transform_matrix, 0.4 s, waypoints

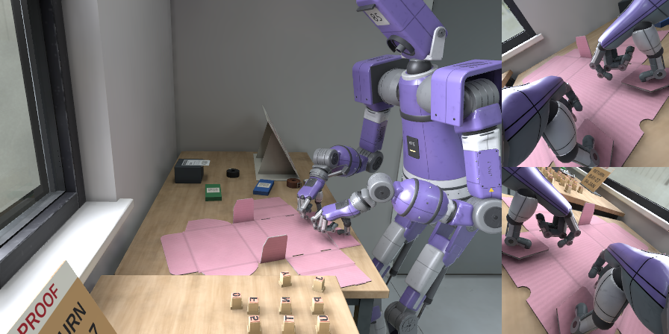R 366 -57 14, 3 19 -98, 89 44 11, 30, tips 17 15 107, 16 77 108, 6 44 74, -10 40 66. L 364 52 14, 3 -19 -98, -91 41 -11, 29, tips 16 -17 107, 16 -77 108, 6 -44 74, -10 -40 66. Base. Camera 945 968 569, -32 -90 -31, -95 33 2
right matrix: -0.447 0.894 0.028 0.366 0.881 0.435 0.186 -0.057 0.154 0.108 -0.982 0.014; gripper: 0.030; thumb: 0.017 0.015 0.107; index: 0.016 0.077 0.108; middle: 0.006 0.044 0.074; ring: -0.010 0.040 0.066
left matrix: -0.423 -0.906 0.031 0.364 -0.892 0.410 -0.189 0.052 0.158 -0.108 -0.982 0.014; gripper: 0.029; thumb: 0.016 -0.017 0.107; index: 0.016 -0.077 0.108; middle: 0.006 -0.044 0.074; ring: -0.010 -0.040 0.066
base: 0.000 0.000 0.000

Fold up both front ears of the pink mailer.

right matrix: -0.567 0.824 0.019 0.375 0.815 0.557 0.156 -0.061 0.118 0.104 -0.988 0.084; gripper: 0.029; thumb: 0.015 0.015 0.106; middle: 0.006 0.044 0.075
left matrix: -0.558 -0.829 0.029 0.375 -0.823 0.549 -0.150 0.060 0.108 -0.108 -0.988 0.087; thumb: 0.016 -0.016 0.106
